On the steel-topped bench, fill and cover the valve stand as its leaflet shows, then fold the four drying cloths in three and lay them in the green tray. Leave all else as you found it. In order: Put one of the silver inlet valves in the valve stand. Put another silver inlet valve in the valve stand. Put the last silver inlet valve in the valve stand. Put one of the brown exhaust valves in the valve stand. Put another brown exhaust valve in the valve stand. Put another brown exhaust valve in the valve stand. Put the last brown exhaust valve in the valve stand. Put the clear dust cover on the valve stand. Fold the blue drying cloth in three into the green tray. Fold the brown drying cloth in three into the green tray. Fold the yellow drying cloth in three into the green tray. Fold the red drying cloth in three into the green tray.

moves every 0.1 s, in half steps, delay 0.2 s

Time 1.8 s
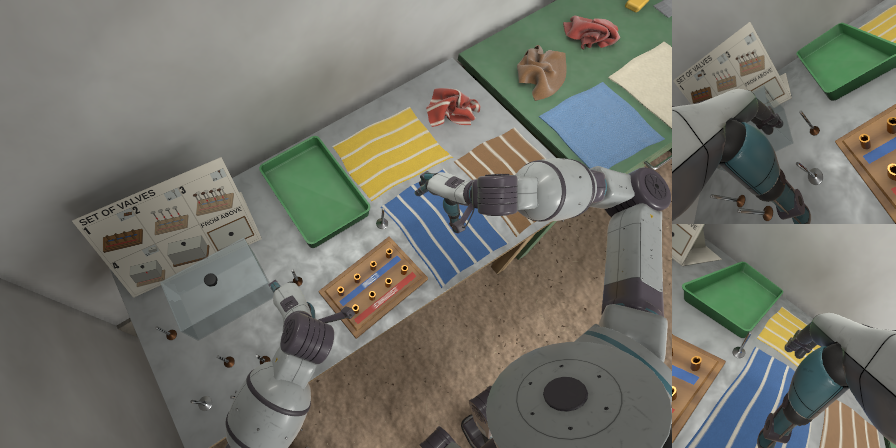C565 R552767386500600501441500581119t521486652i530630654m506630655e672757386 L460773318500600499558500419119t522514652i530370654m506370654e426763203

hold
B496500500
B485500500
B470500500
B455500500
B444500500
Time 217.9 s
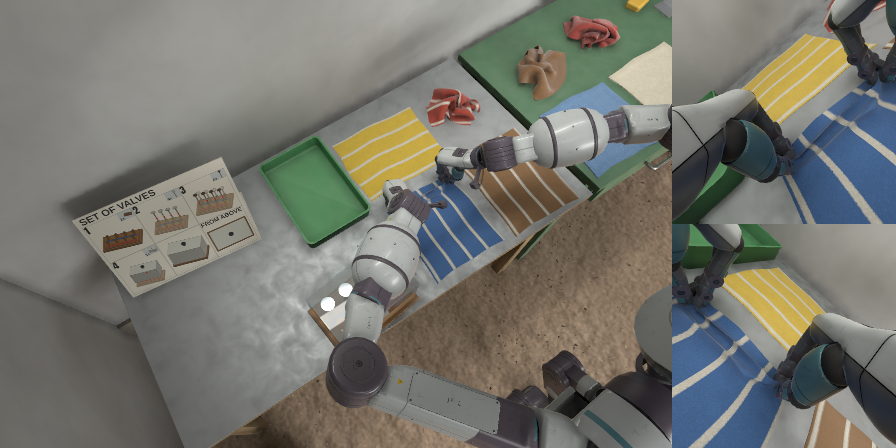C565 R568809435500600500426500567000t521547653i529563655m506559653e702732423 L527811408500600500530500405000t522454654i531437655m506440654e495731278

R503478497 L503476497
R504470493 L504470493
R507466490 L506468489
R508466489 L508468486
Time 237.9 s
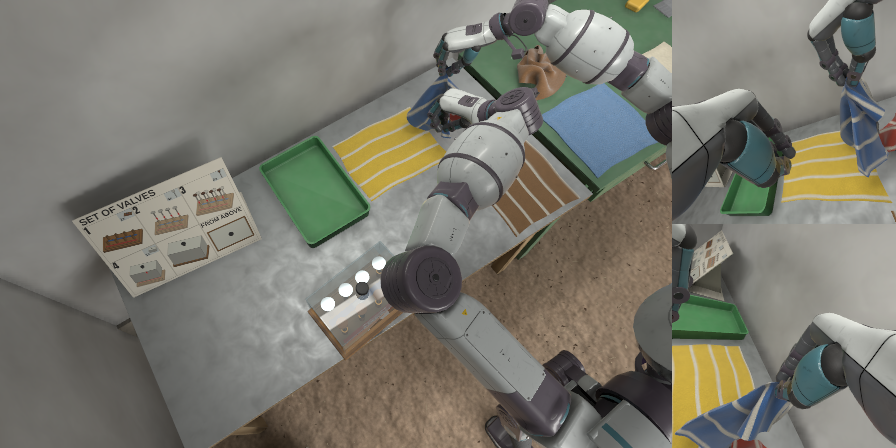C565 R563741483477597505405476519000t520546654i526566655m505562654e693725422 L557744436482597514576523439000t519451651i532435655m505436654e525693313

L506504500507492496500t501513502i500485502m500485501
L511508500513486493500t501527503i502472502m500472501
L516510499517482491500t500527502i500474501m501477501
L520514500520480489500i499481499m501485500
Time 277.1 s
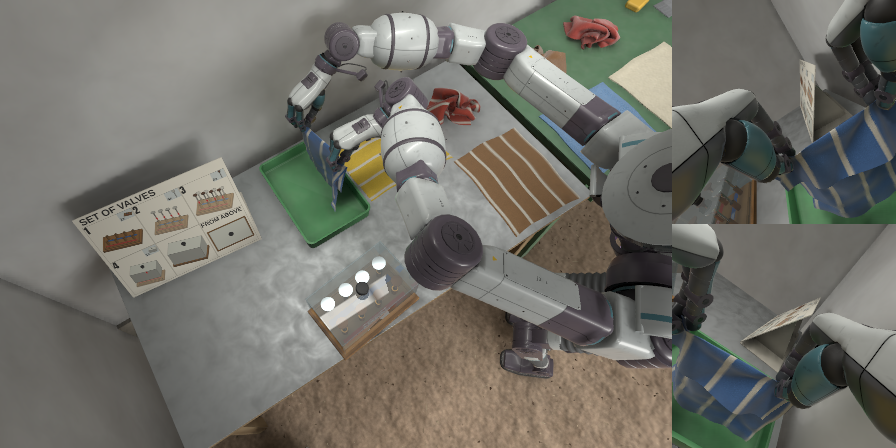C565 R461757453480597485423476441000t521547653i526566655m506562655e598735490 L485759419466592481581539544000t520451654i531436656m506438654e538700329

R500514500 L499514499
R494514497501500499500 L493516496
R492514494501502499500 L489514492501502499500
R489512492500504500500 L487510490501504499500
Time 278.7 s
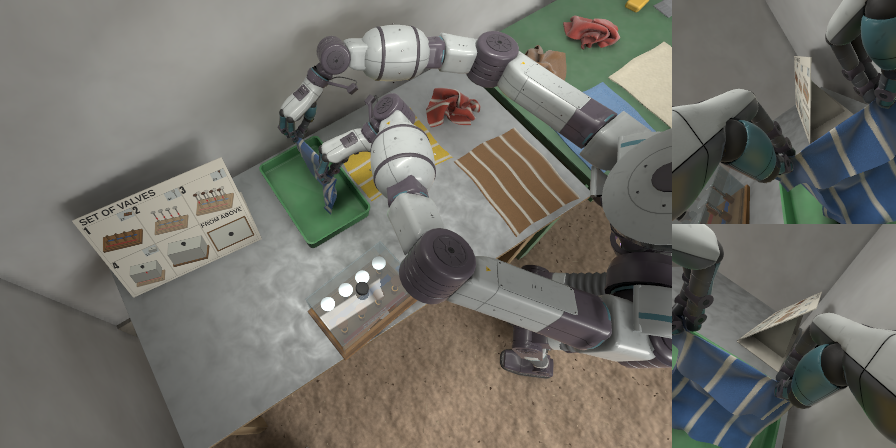C565 R453764448481597485421476443000t521547653i526566655m506562655e592737485 L476766413466592482583538541000t520451654i531436656m506438654e535704323

R487504490 L487502490
R487502493 L487502493
R492500494 L489502494
R493502496 L492502494
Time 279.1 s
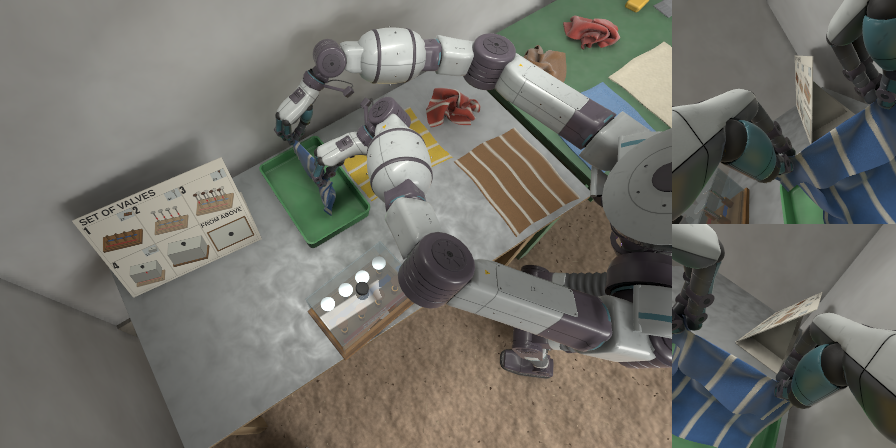C565 R450764447481597485421476443000t521547653i526566655m506562655e589737482 L473766412466592482583538541000t520451654i531436656m506438654e534704321

R496502496 L494500494
R496500496 L496500496
hold
hold
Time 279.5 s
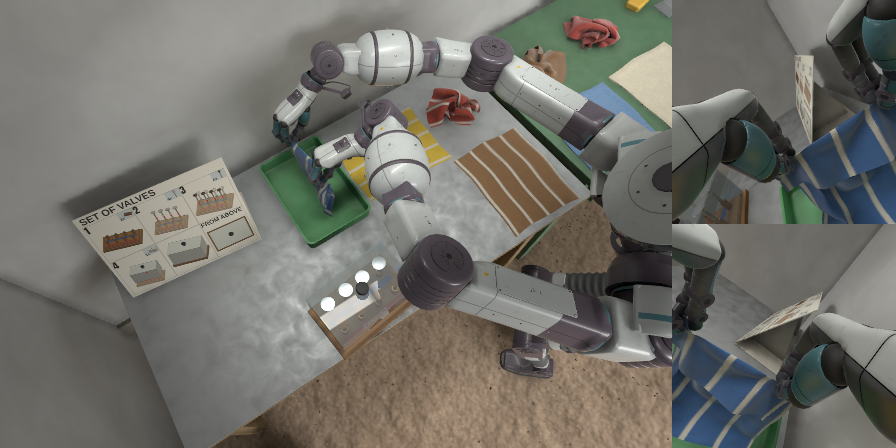C565 R449765446481597485421476443000t521547653i526566655m506562655e588737481 L472767410466592482583538541000t520451654i531436656m506438654e534705320

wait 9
R501498501 L501498501
R504496504 L504494504
R507490507 L508490506
R510488507 L511488506500500503500e507484507
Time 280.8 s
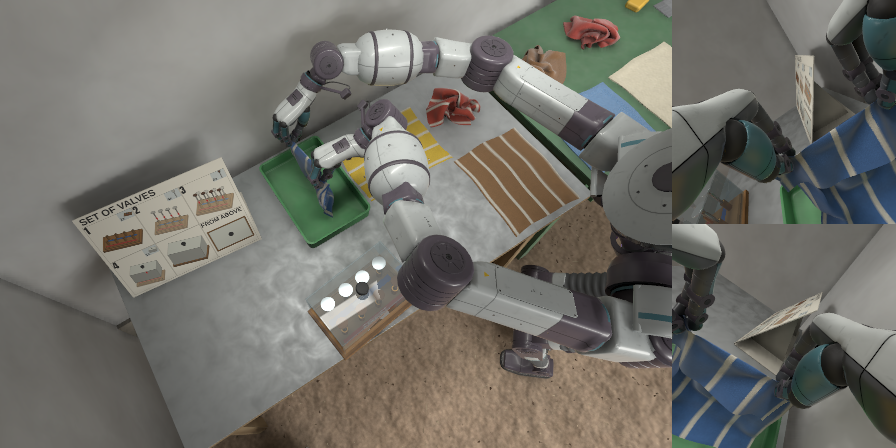C565 R449764446481597486421476443000t521547653i526566655m506562655e589737481 L472766411466592482583538541000t520451654i531436656m506438654e534705320

R513484507 L514484508e509482508
R516484507501500501500 L517482511
R517482511 L520484514
R518486513 L521486516
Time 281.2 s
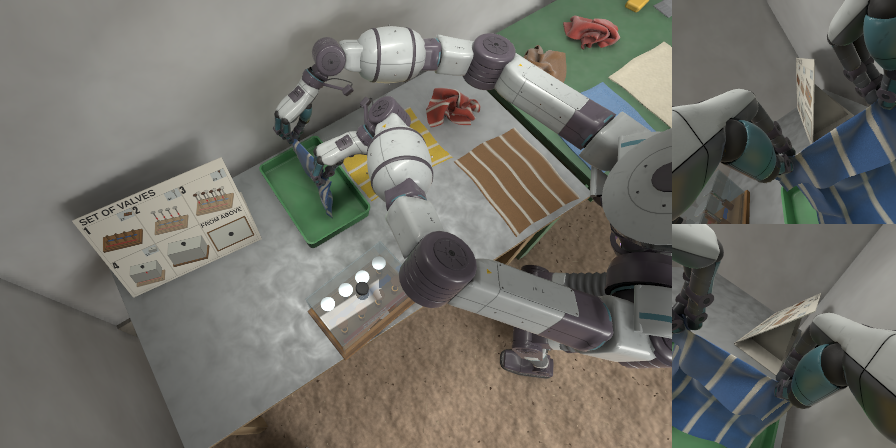C565 R451762447481597486421476443000t521547653i526566655m506562655e591736484 L474764412465592482582539541000t520451654i531436656m506438654e536702322

R518488516500498500500 L521488516
R518490513 L523490514500498500500
R518492513499498499500 L524492516
R521494513499498499500e514492514 L524494516500498500500
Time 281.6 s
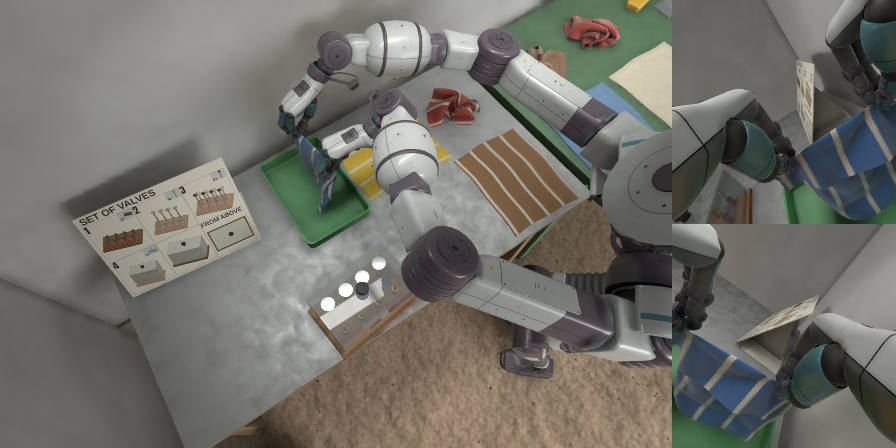C565 R455759450480597486422476443000t521547653i526566655m506562655e594735487 L478761415465592482582539541000t520451654i531436656m506438654e537701324

R521496516500496500500 L525496517500498500500
R523498514 L525500517500496500500
R521502513 L524502518
R520508514499498499500 L523508517e507498521
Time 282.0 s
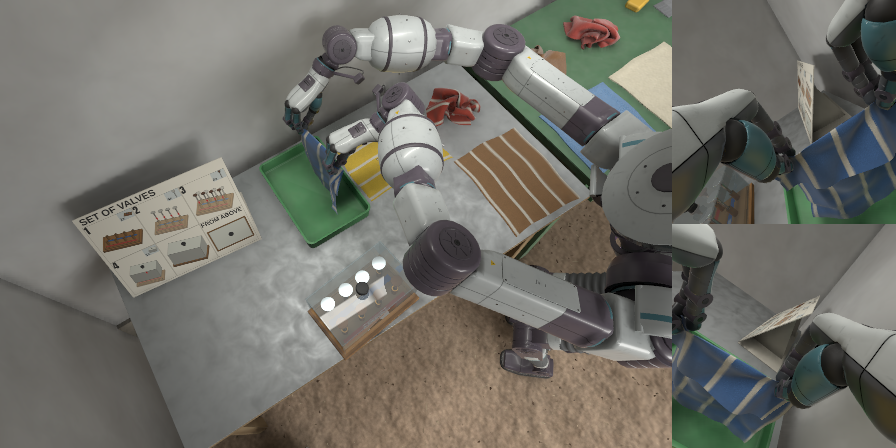C565 R459758452480597486423476441000t521547653i526566655m506562655e598735490 L483760418465592482581539543000t520451654i531436656m506438654e538701328

R518512513 L521512513499498499500
R517514511 L520514511
R514516508 L516516510
R508518506 L511516508
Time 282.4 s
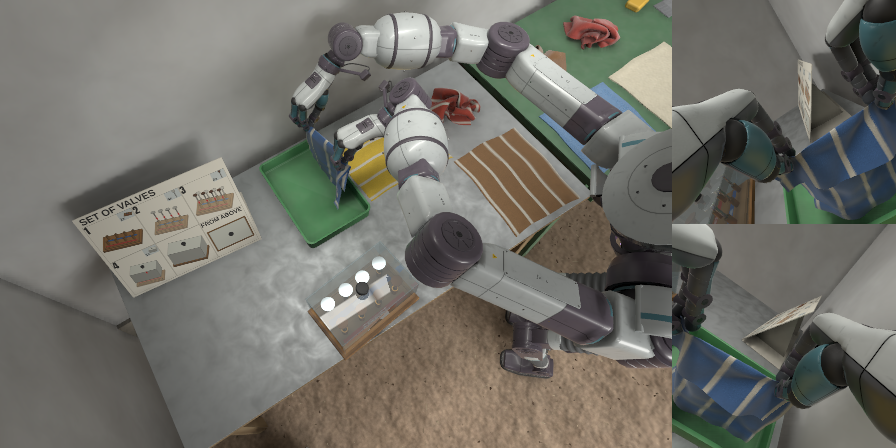C565 R463759455481597485423476441000t521547653i526566655m506562655e601736493 L488762421466592481581539544000t520451654i531436656m506438654e539701331

R507518504 L508518506
R504514504 L506516503
R503510503 L503512503
R501506501 L503506503
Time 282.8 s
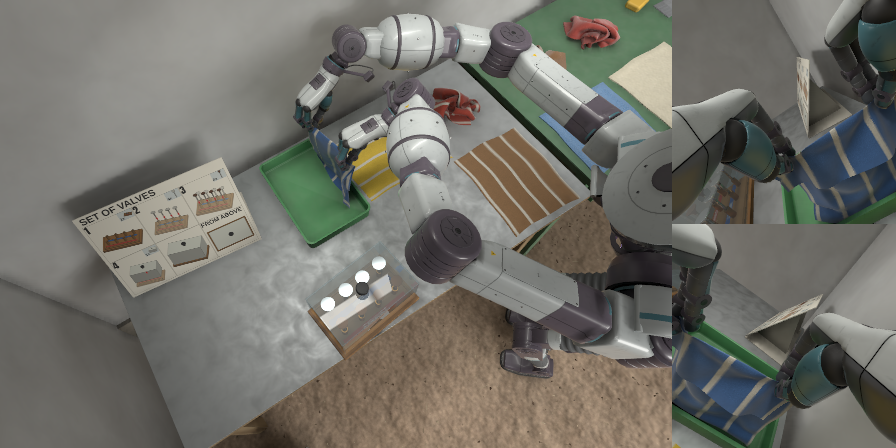C565 R465763456481597485423476441000t521547653i526566655m506562655e603738494 L490765423466592481581539544000t520451654i531436656m506438654e538703333

R503504500
hold
hold
hold
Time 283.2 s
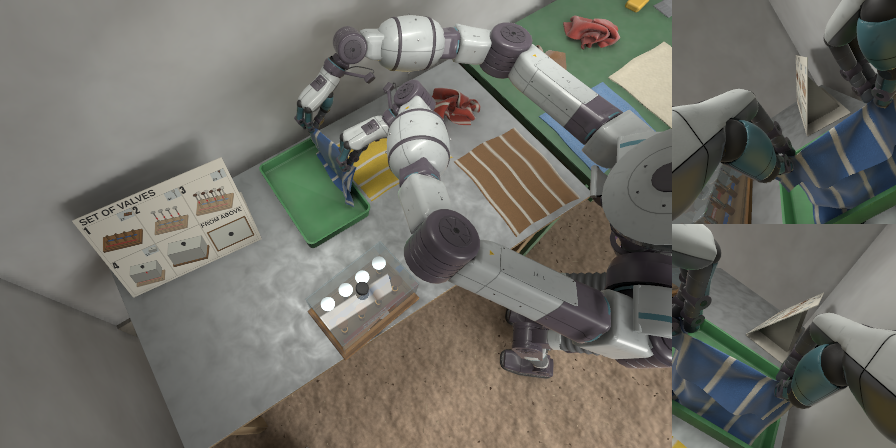C565 R466764457481597485423476441000t521547653i526566655m506562655e604739494 L491766423466592481581539544000t520451654i531436656m506438654e538704333

hold
hold
hold
hold
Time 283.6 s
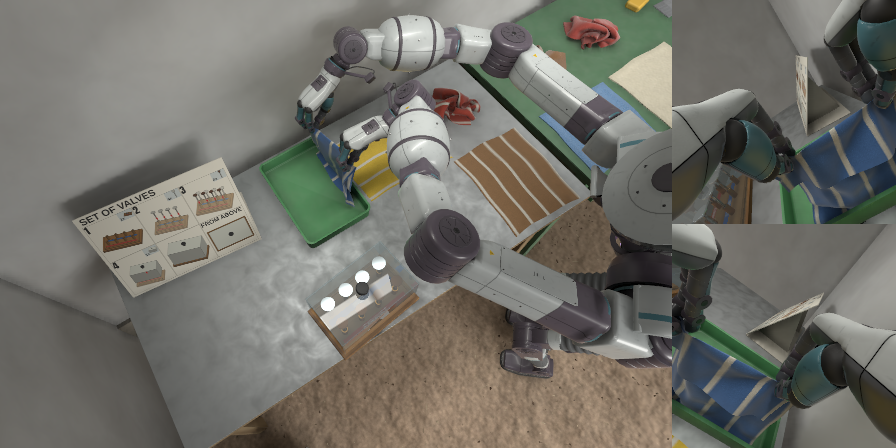C565 R466764456481597485423476441000t521547653i526566655m506562655e604739494 L491766423466592481581539544000t520451654i531436656m506438654e538704333

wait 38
R496500499 L497500497
R493500496 L494500494
R490500493 L489500492
R489498492 L484498490
R484498490 L482498487
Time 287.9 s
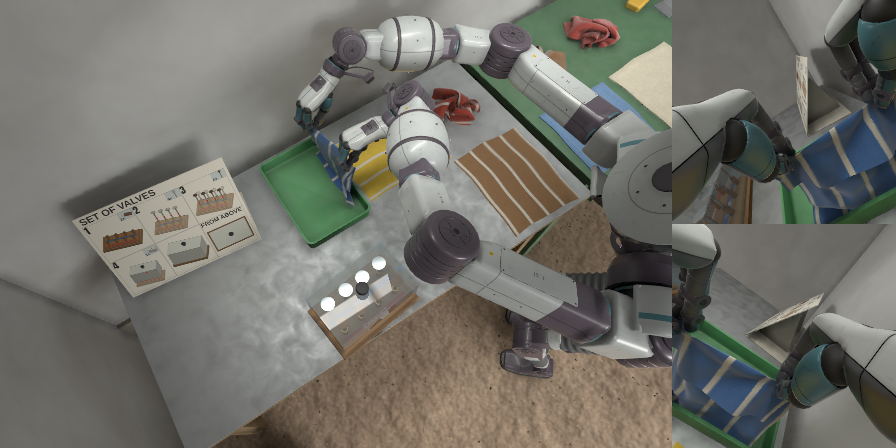C565 R465764456481597485423476441000t521547653i526566655m506562655e602739494 L490766422466592481581539544000t520451654i531436656m506438654e538704332

R482498487501500501500 L480498486
R479498484 L477498486
R477498486 L476498484e499492487
R479498487 L476498484
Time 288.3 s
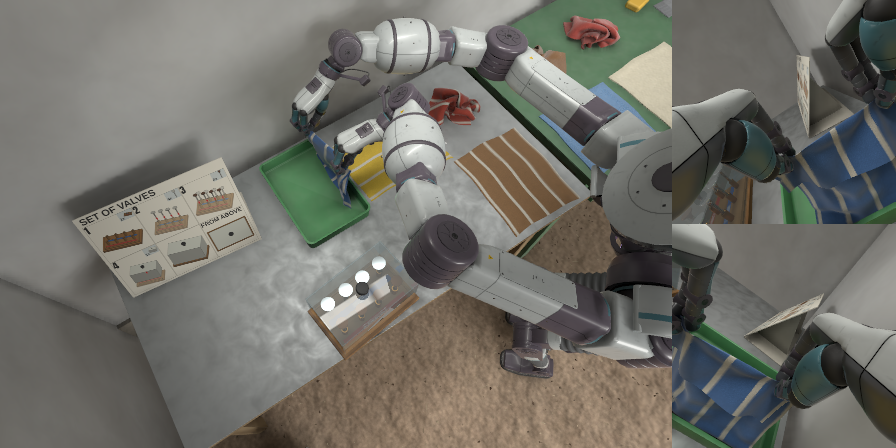C565 R461764453480597485423476441000t521547653i526566655m506562655e599738491 L486766420466592481581539544000t520451654i531436656m506438654e537704330

R479500487 L477498483501502501500
R482500487500502500500e483492486 L479502484500504500500
R480502486500504500500e484490487 L477502483500504500500
R480502486501504501500 L476502484
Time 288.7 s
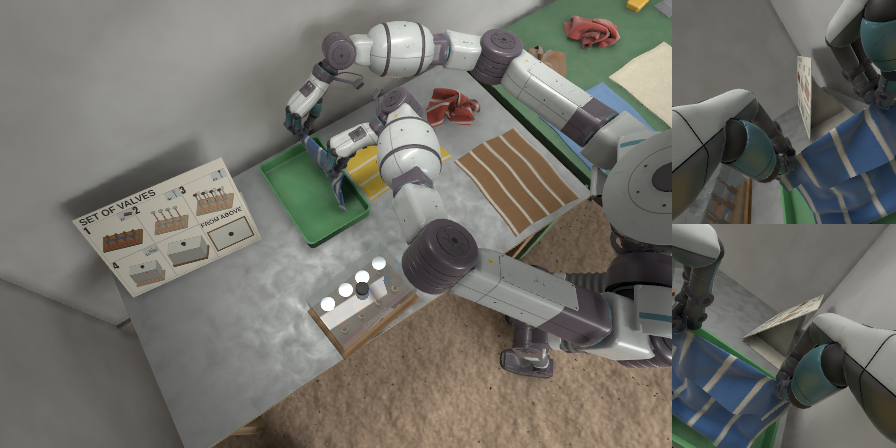C565 R457763451481597485423476441000t521547653i526566655m506562655e595738488 L481765417466592481581539543000t520451654i531436656m506438654e536703326

R480504486501504501500 L477502486500504500500
R480504489 L477504486
R480504486 L479504484
R482504487 L480504486
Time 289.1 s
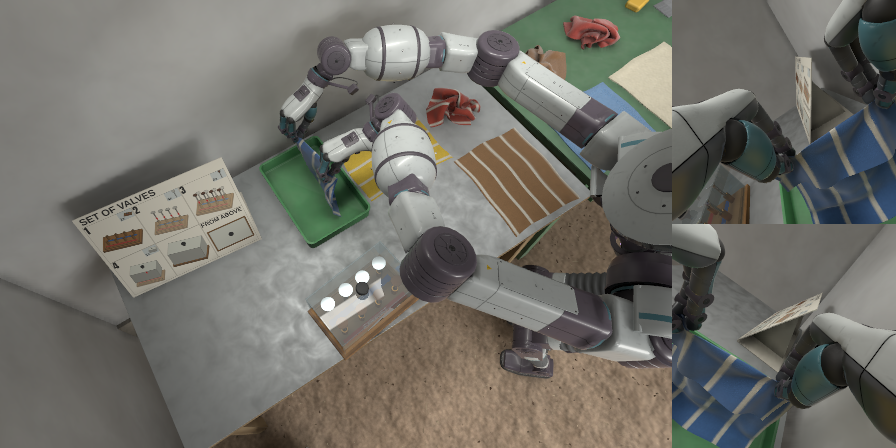C565 R453764448480597486422476443000t521547653i526566655m506562655e592737485 L476766414465592482582539541000t520451654i531436656m506438654e535703323

R484504490 L482502487
R487504493 L484502490
R490502493 L487502493
R492502494 L490502493
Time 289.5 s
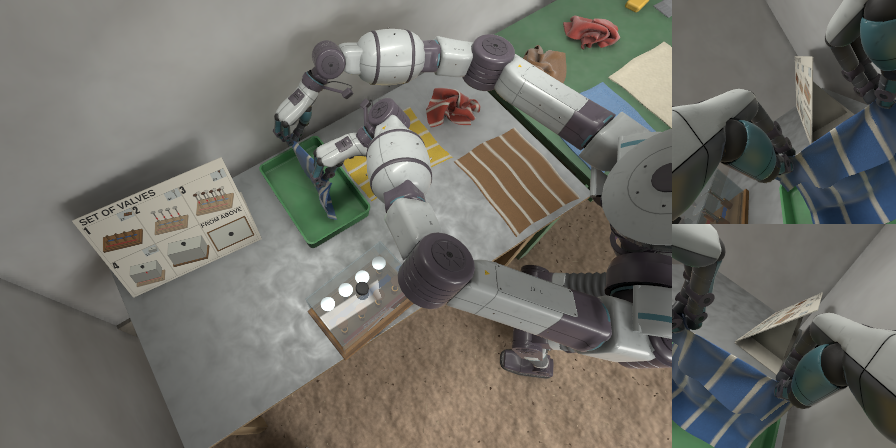C565 R449765446480597486422476443000t521547653i526566655m506562655e589737482 L472767411465592482583539541000t520451654i531436656m506438654e534704321

R494500497 L493502496
L497500497
R499500499
R500500500
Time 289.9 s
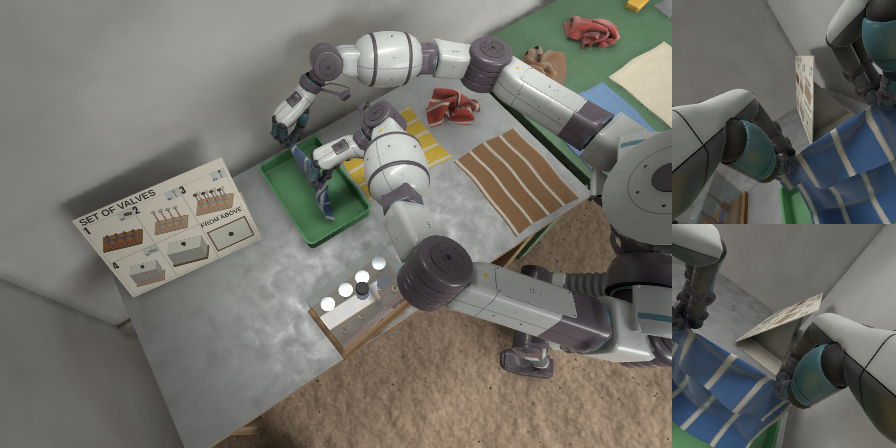C565 R448765445480597486422476443000t521547653i526566655m506562655e588737481 L471767410465592482583539541000t520451654i531436656m506438654e534705320

L500500500
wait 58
R499502499 L496502499
R494506497499500499500 L494506497e501496499
R492510494 L490512493
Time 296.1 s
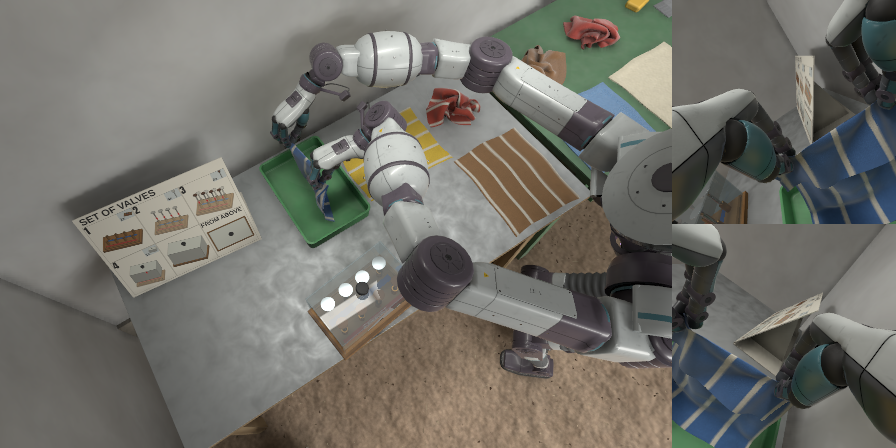C565 R448765445480597486422476443000t521547653i526566655m506562655e588737481 L471767410465592482583539541000t520451654i531436656m506438654e534705320

R489514492 L486514492
R486518489 L480518489
R483522489 L479520487
R482522490500502500500 L479524487
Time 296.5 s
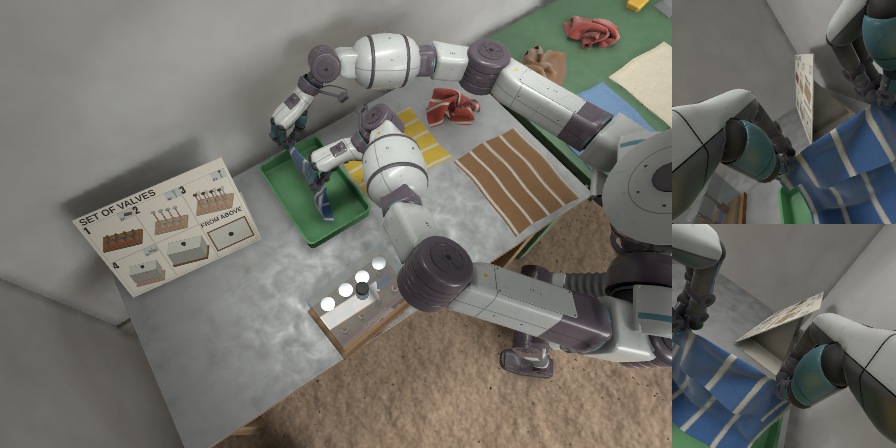C565 R447767444480597486422476443000t521547653i526566655m506562655e585739478 L469769409465592482583539541000t520451654i531436656m506438654e534706319

R482522490 L479524487
R483522489500502500500 L479522487
R483524489501502499500 L477520486501502501500
R483522489501504499500e487500484 L477522486
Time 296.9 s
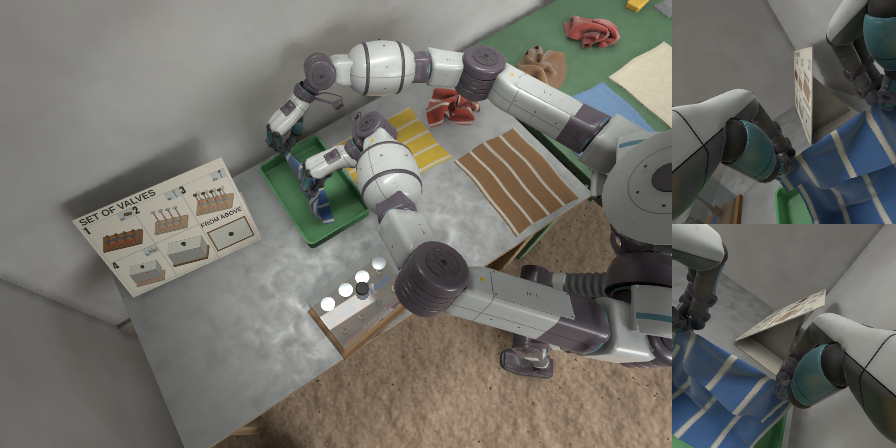C565 R443772442481597486421476443000t521547653i526566655m506562655e582741475 L464774406466592482583539541000t520451654i531436656m506438654e532709317

R483522489e489500486 L480524486500504500500e493508487
R484522490500506500500 L480526486e496508493
R484524490500506500500 L480522489501504499500
R484524490500506500500 L480524489
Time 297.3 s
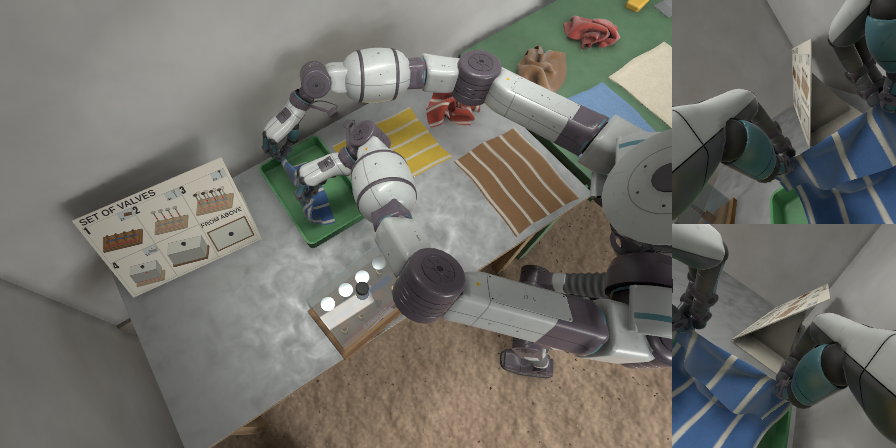C565 R439776440481597487420477445000t521547653i526566655m506562655e580741472 L460779403465592483583539539000t520451654i531436656m506438654e531711315

R484528490501504499500 L480524486
R484528490501504499500 L482526487500504500500
R486526492503506500500 L482526490
R489524492 L484524490
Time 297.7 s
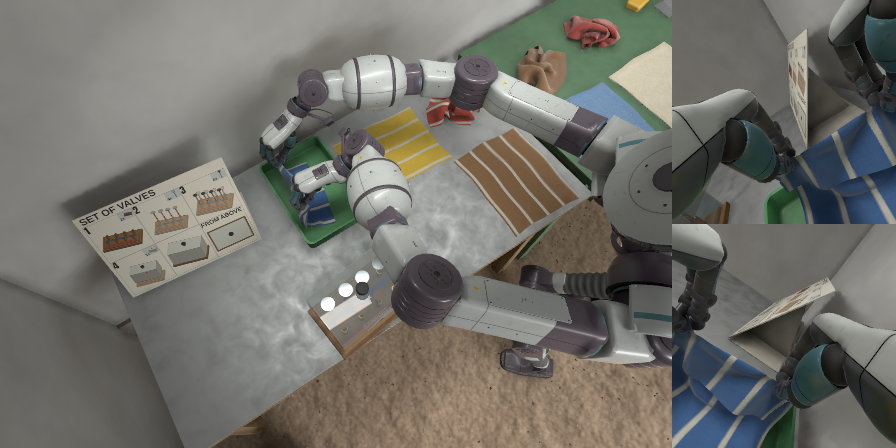C565 R436781438481597487417478448000t521547653i526566655m506562655e577743469 L456783401465592484584538538000t520451654i531436656m506438654e530714313

R491520492 L487520493501502499500
R493518496 L490518493e499504493
R494514497 L492516494
R496512499 L493512496
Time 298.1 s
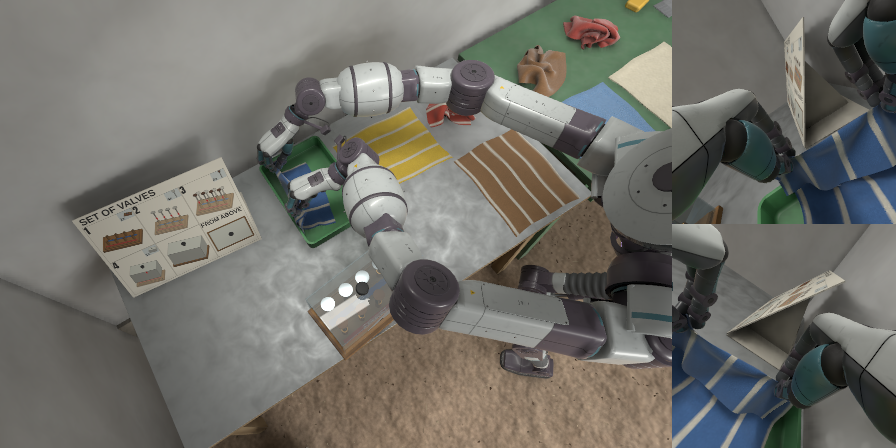C565 R434786436481598489416478450000t521547653i526566655m506562655e576745467 L453788399466593485585537537000t520451654i531436656m506438654e529717311

R497508497 L496506499
hold
hold
hold
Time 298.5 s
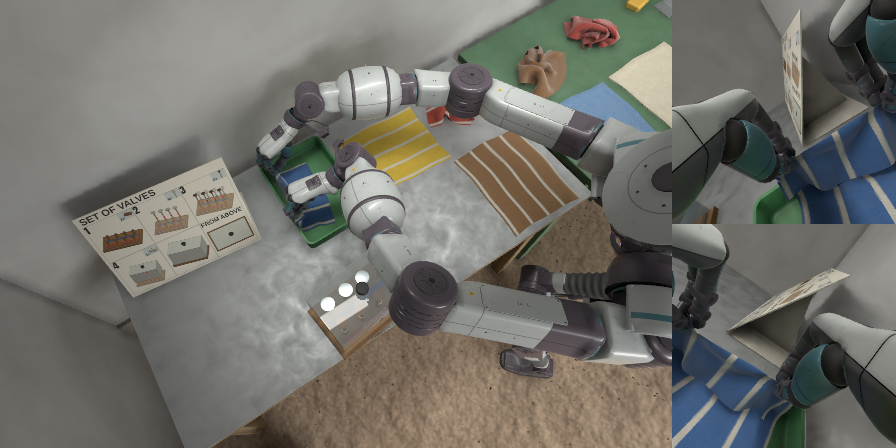C565 R433788436481598489416478450000t521547653i526566655m506562655e576746466 L452790398466593485585537536000t520451654i531436656m506438654e529717311

hold
R500500500499500499500
hold
hold
hold
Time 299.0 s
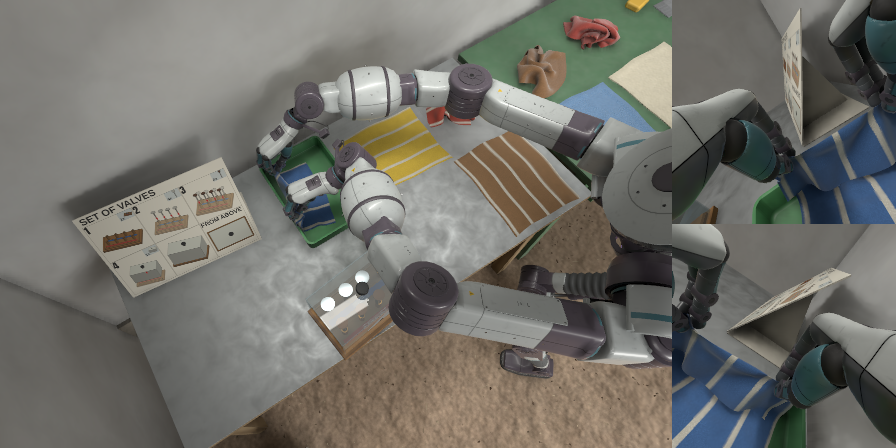C565 R433788436481598488416478450000t521547653i526566655m506562655e575746466 L452790398466593485585537537000t520451654i531436656m506438654e529717311

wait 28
R503502503 L503502500
R507504504 L506504503
R513506507 L511506506
R517506508 L516506510
R523508514 L520508511
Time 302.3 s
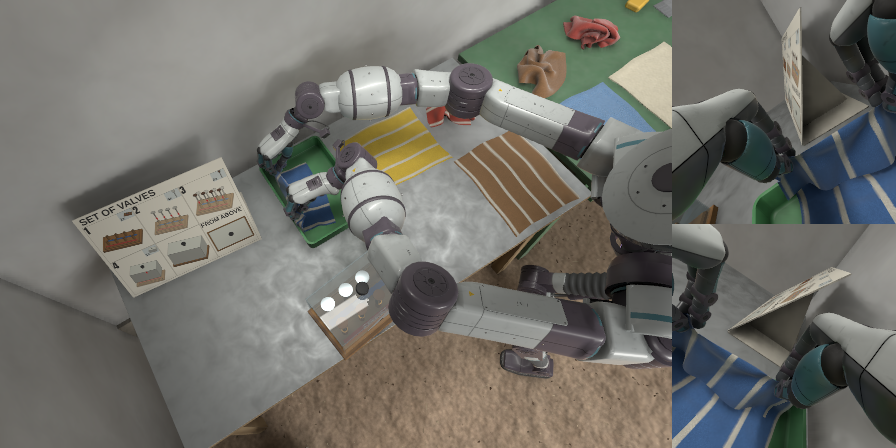C565 R434789436481598488416478450000t521547653i526566655m506562655e577747467 L453791399466593485585537537000t520451654i531436656m506438654e529718311

R524510516499500501500e524500532 L523510514
R524514516 L523514514
R523514514 L523516514499498501500
R524518513499500499500 L523516511
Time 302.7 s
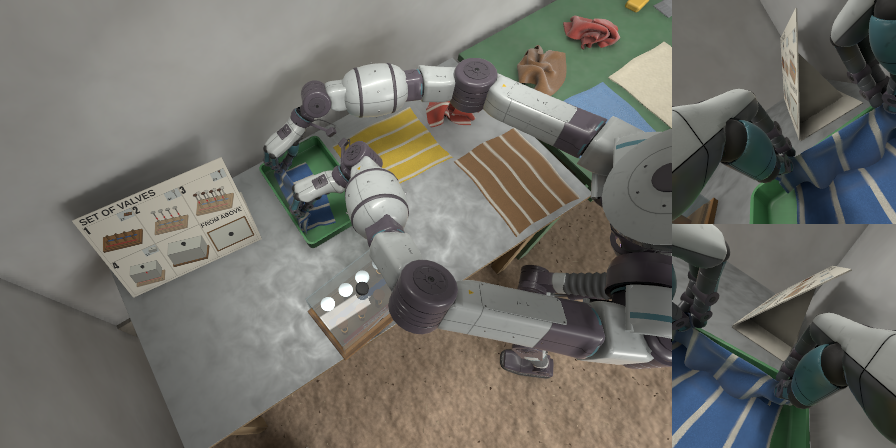C565 R439791439481597488416477450000t521547653i526566655m506562655e581747473 L457793401466593485585537536000t520451654i531436656m506438654e529719313

R524518513 L521518510500500500500e501500513
R524518513 L518518510e501502510
R523516511 L520518511
R521518510 L520520511
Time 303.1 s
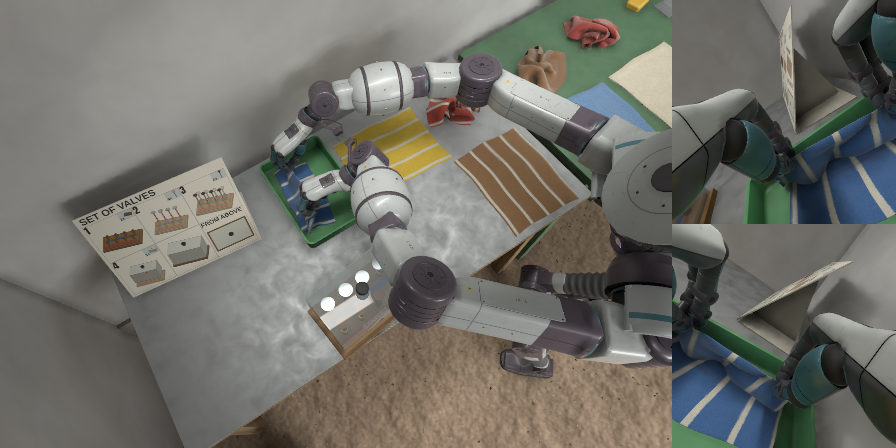C565 R444794441481597488416477451000t521547653i526566655m506562655e586749478 L461796404465593485585538537000t520451654i531436656m506438654e529720315

R520520511501502499500 L518520510501502499500
R521522510501504499500 L518520510500504497500
R523520511501506499500 L520520508500504497500
R524518510 L523520511501504496500
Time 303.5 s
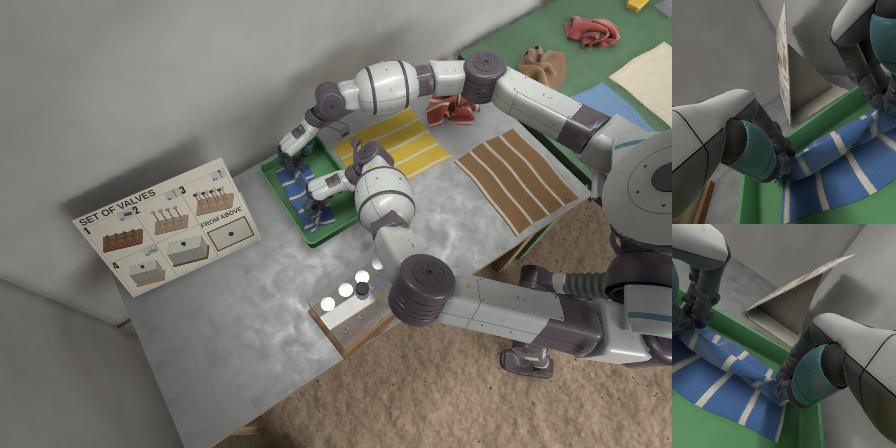C565 R448798444481598489415478452000t521547653i526566655m506562655e590750483 L465800406466593486586537536000t520451654i531436656m506438654e529722316

R523518511500504497500 L523520511503504497500
R521520513 L520518511501504499500
R521518510500502500500 L518518510500504497500e501500507
R520516511500502500500 L518516510
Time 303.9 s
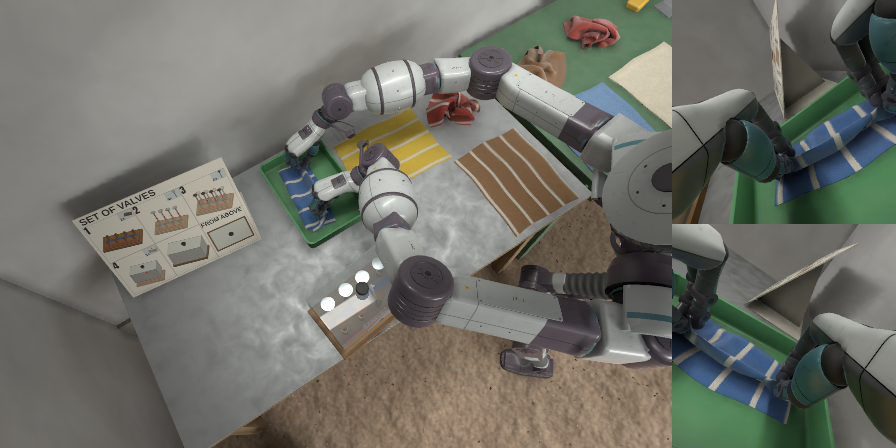C565 R452802446482598489414479454000t521547653i526566655m506562655e594751486 L470804408467594487587535534000t520451654i531436656m506438654e529724317

R518512510 L518512510
R516512507 L517512508
R513510507 L510510504
R508508506 L507508504
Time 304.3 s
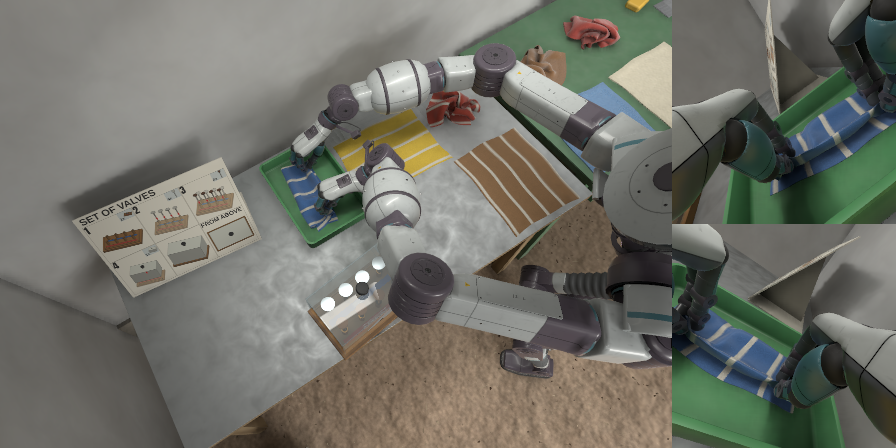C565 R456805448482598490413479455000t521547653i526566655m506562655e598752489 L473807410468594488588534533000t520451654i531436656m506438654e529724319

R506504503 L506506503
R504502501
hold
hold
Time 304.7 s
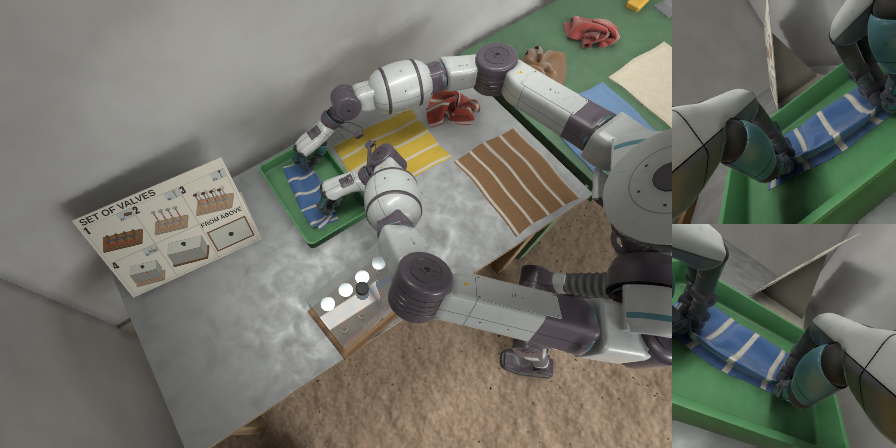C565 R458806449482598490413479455000t521547653i526566655m506562655e599752490 L474808410468594488588534533000t520451654i531436656m506438654e529725319

hold
Rt504527489i503483492m500493495 Lt504473489i498519492m500506496
Rt502510495i503497497m500506498 Lt503491495i498503497m500494499
Rt501489500i503518502m500515500 Lt501512499i498485500m499479501
Rt500481500i501517500m501519500 Lt500521500i496478500m500482500
Rt499477501i501521500m500516500 Lt502524501i498483499m500483500
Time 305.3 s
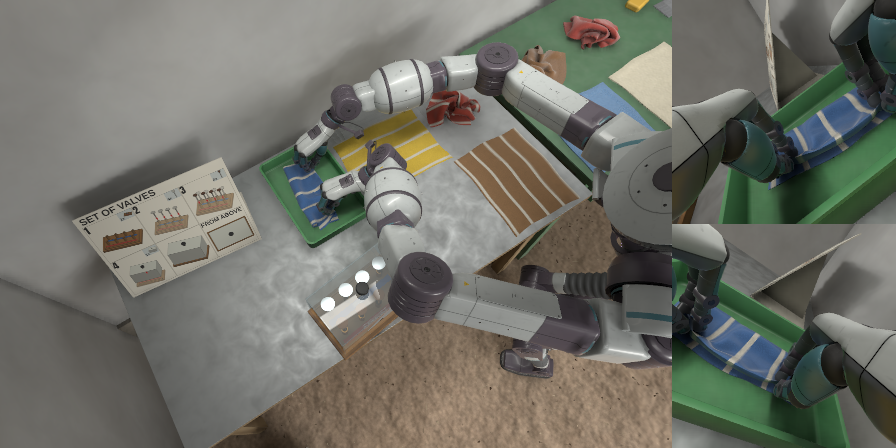C565 R458806449482598490413479455000t522548653i529567654m505566654e599752490 L474808410468594488588534533000t521450652i534436655m506434653e529725319

Rt499487500i501510499m500513500 Lt500514501i498487499m500491500
Rt500496500i500504500m500507501 Lt500504501i499494500
Rt500501500 Lt500502501
hold
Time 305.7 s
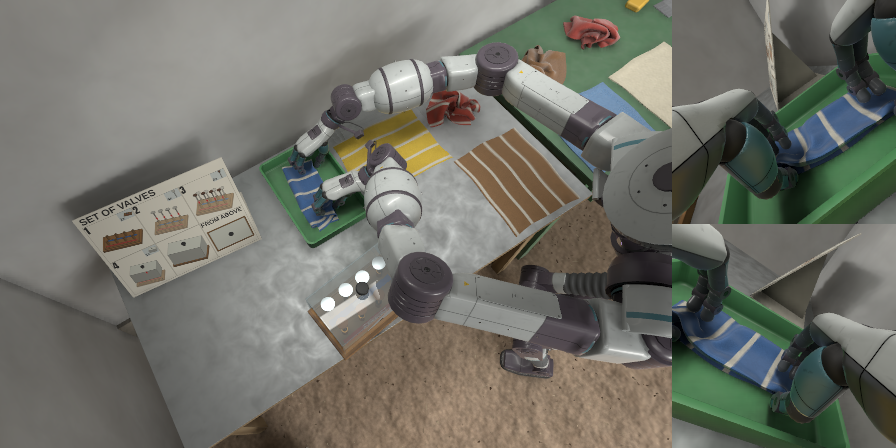C565 R458806449482598490413479455038t521528653i530588654m506585654e599752490 L474808410468594488588534533035t522471653i530415654m506414654e529725319

hold
L501502501t499502500i500501500
R501500501
R503498503 L504502501
R504496504 L504500501
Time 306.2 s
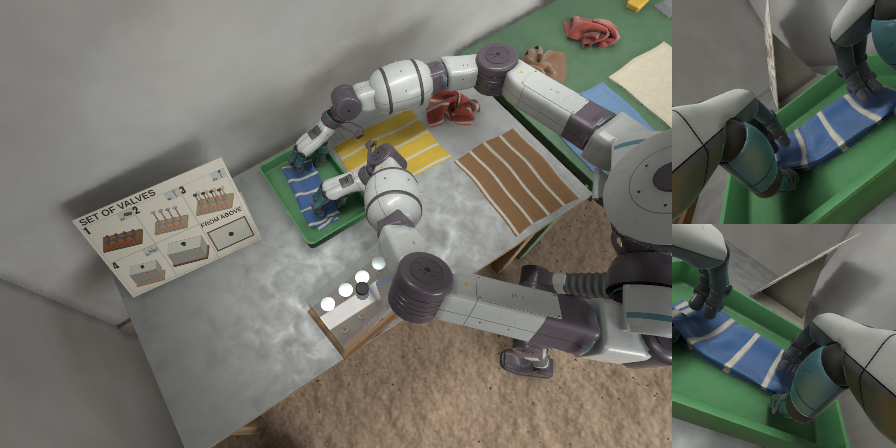C565 R458806449482598490413479455037t521529653i530587655m506587655e599752491 L475808411468594488588534533037t521470653i530413655m506413654e529725319

R506496503 L507498501
R506494503 L506494503
R506492503 L507490504
R507486504 L507486504t500499500
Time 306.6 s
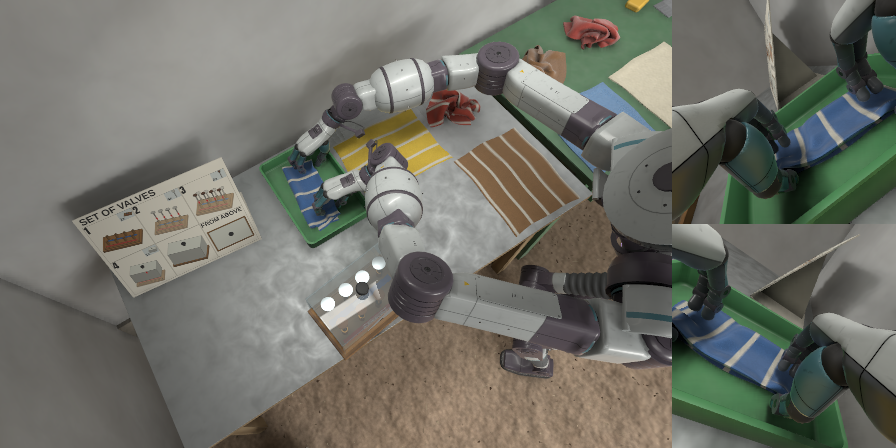C565 R459806449482598490413479455037t521529653i530587655m506587655e600752491 L476808411468594488588534533038t521472653i530413655m506413654e529725319

R507480504e509482508 L508480503
R507472504 L510472501e503480500
R510462504 L511462503e504474501
R511452506 L511450503e504470499
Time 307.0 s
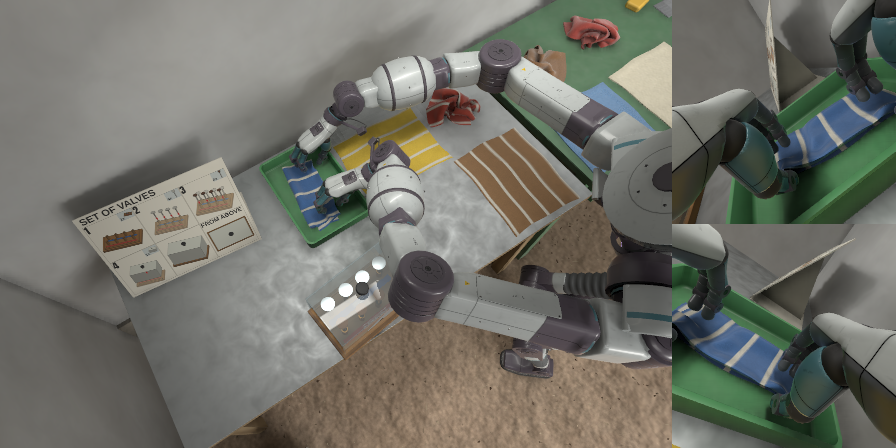C565 R460803450482598490413479455037t521529653i530587655m506587655e602749493 L477805412468594488588534533038t521471653i530414655m506413654e529723319

R514442508 L514446506e506470497
R516436510 L517438506e507464496
R516432510 L518432507e508460497
R518438507 L520436506e508464497
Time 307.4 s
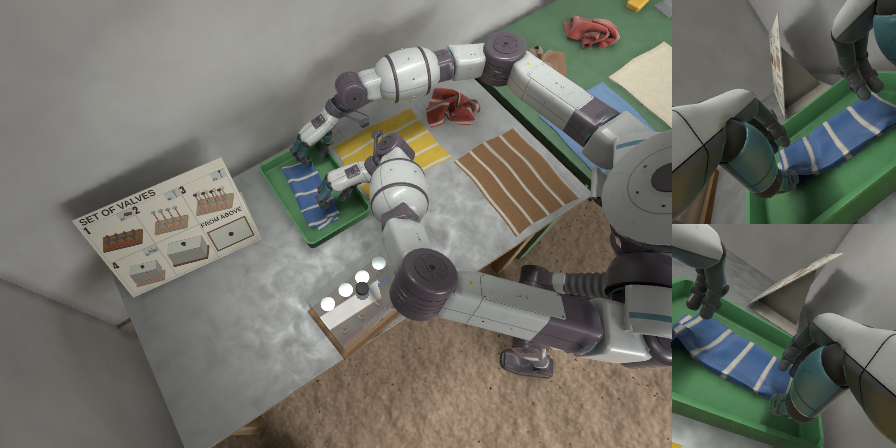C565 R463793451482598490413479455037t521529653i530587655m506587655e604744495 L480795412468594488588534533037t521471653i530414655m506413654e531716319

R516442507 L516440507e508466497
R513454507 L513456504e507476504
R507470504 L507470504
L503488503500500500500
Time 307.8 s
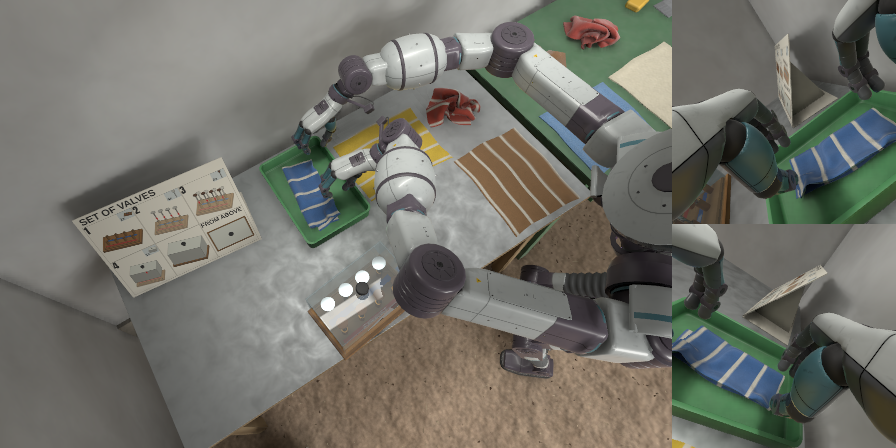C565 R466780453482598490413479455037t521529653i530587655m506587655e607739497 L483782414468594488588534533037t521471653i530414655m506413654e532710318

hold
hold
hold
B500500499
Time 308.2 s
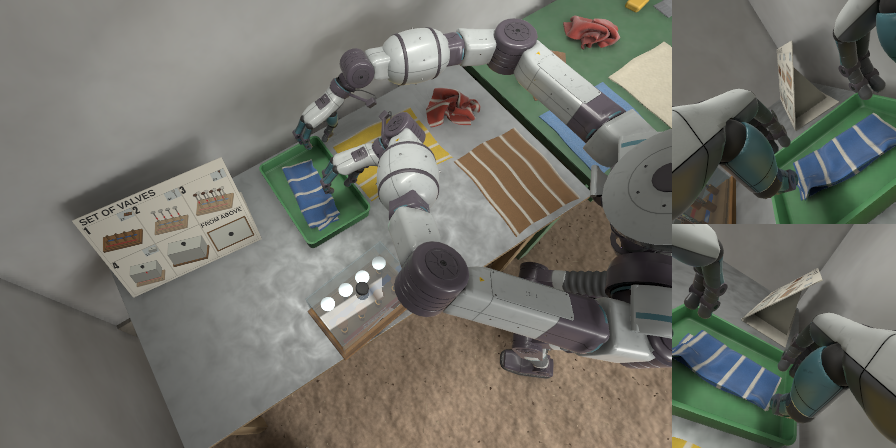C565 R467778453482598490413479455037t521529653i530587655m506587655e607738497 L484780414468594488588534533037t521471653i530414655m506413654e533709318

B496501493
B488503482
B478506468
R507492501 B468509455
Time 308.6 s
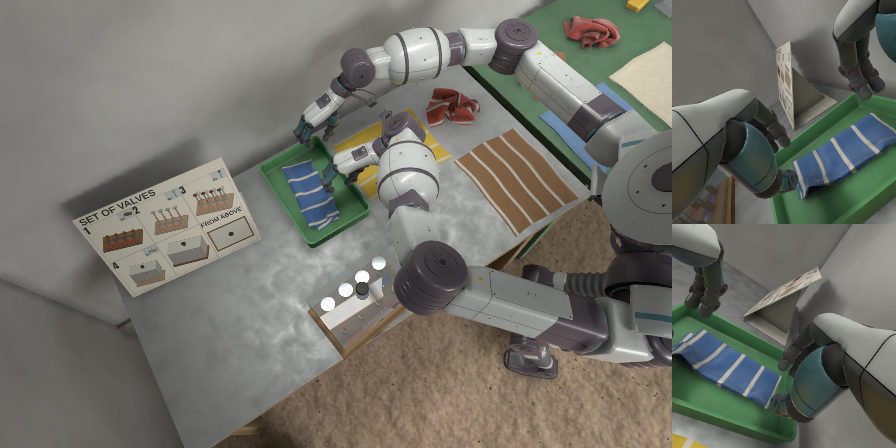C565 R470778457482598490412480456037t521529653i530587655m506587655e612738498 L486780417468594488589534531037t521471653i530414655m506413654e534709320

B460512444
B454515434
B450517427
B446518421
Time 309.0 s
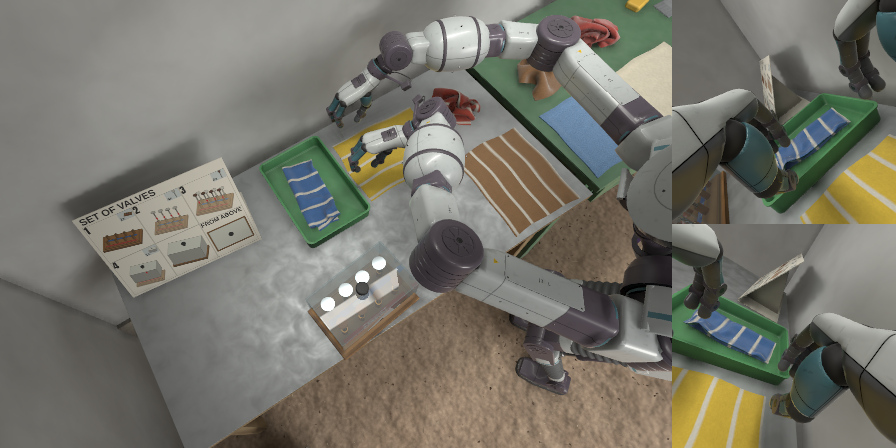C565 R503778478481598493407479470037t521529653i530587655m506587655e649738498 L513780437467594493592534518037t521471653i530414655m506413654e545709334

B444518418
B444519417
B445518419
B448517424
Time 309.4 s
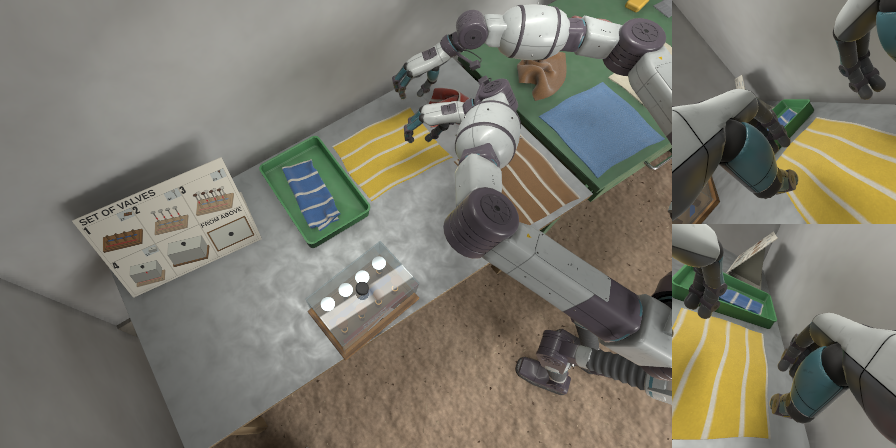C565 R558777502479598497403479492037t521529653i530587655m506587655e704738488 L558780459466594501594534496037t521471653i530414655m506413654e566709352

B453516431
B459514439
B466511449
B474507461
